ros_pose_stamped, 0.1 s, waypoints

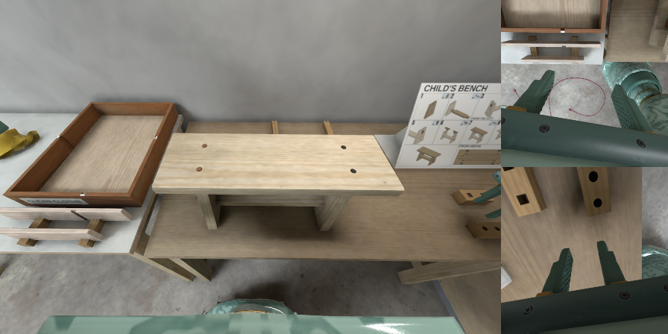R 381 -645 865, 1 0 -100, -100 1 -1, 34. L 369 407 1160, 1 -1 -100, -22 -97 0, 77. Base. Head 0 52. Camera 157 3 1328, 61 0 -79, 0 -100 0
right_pose: {position: {x: 0.3812, y: -0.6451, z: 0.8651}, orientation: {x: -0.704, y: 0.710, z: -0.001, w: 0.003}}
right_gripper: {position: 0.0341}
left_pose: {position: {x: 0.3691, y: 0.4073, z: 1.1599}, orientation: {x: 0.994, y: -0.112, z: 0.007, w: 0.002}}
left_gripper: {position: 0.0770}
base: {forward: 0.0000, left: 0.0000, turn_left: 0.000}
head: {pan: 0.003, tilt: 0.908}

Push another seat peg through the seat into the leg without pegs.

right_pose: {position: {x: 0.3806, y: -0.6473, z: 0.8637}, orientation: {x: -0.704, y: 0.710, z: 0.001, w: 0.006}}
left_pose: {position: {x: 0.3681, y: 0.4039, z: 1.1614}, orientation: {x: 0.994, y: -0.112, z: 0.006, w: 0.000}}
base: {forward: -0.0112, left: -0.0411, turn_left: 0.000}
head: {pan: 0.014, tilt: 0.907}
